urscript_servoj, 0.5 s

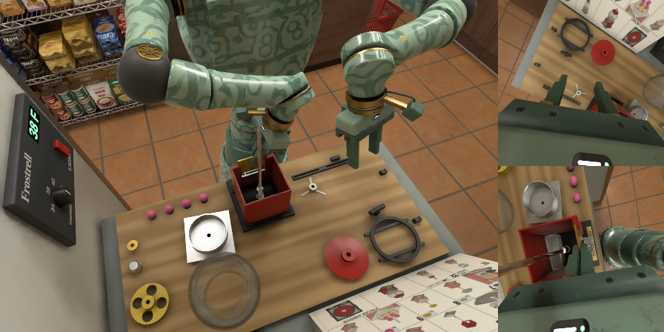R joints 101 15 -115 109 127 -111 39, 367 -121 153, 0 -42 -91, -100 1 0, 3. L joints 92 20 -83 94 111 -118 -51, 513 73 259, 30 9 -95, 29 -96 0, 51. Torso joints 430. Base. Camera 788 -261 792, -53 15 -84, 34 94 -4
servoj([1.7608, 0.2655, -2.0016, 1.9034, 2.2118, -1.9381, 0.6740]) # right
rq_move(248) # right
servoj([1.6060, 0.3496, -1.4572, 1.6461, 1.9349, -2.0672, -0.8913]) # left
rq_move(136) # left
set_torso([0.430])
set_base([0.000, 0.000, 0.0000])

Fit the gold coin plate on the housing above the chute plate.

servoj([1.7201, 0.2613, -2.0131, 1.8881, 2.1609, -1.9198, 0.6707]) # right
rq_move(255) # right
servoj([1.6062, 0.3499, -1.4572, 1.6469, 1.9351, -2.0672, -0.8908]) # left
set_base([0.000, 0.000, -0.0002])
